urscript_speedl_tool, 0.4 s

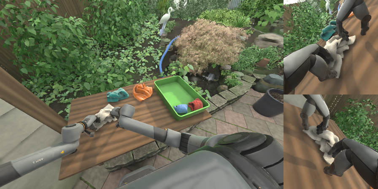R -189 652 358, -8 100 5, -81 -9 58, 42, tips 17 17 124, 26 76 125, 6 76 125, -15 77 121. L -326 651 305, 0 99 11, -5 11 -99, 32, tips 17 -23 123, 26 -70 125, 6 -71 124, -15 -71 121. Base. Camera 681, 0 73 68, 100 0 0

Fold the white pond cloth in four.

speedl(in_tool([0.000, -0.002, 0.024, 0.00, 0.00, 0.00]), a=5) # right
rq_move(143) # right
set_thumb([0.000, 0.000, 0.000]) # right
set_index([0.000, 0.000, 0.000]) # right
set_middle([0.000, 0.000, 0.000]) # right
set_ring([0.000, 0.000, 0.000]) # right
speedl(in_tool([0.000, 0.004, 0.024, 0.00, 0.00, 0.00]), a=5) # left
rq_move(168) # left
set_thumb([0.000, 0.000, 0.000]) # left
set_index([-0.001, -0.003, 0.000]) # left
set_middle([0.000, 0.000, 0.000]) # left
set_ring([0.000, 0.000, 0.000]) # left
set_base([0.000, 0.000, 0.000])
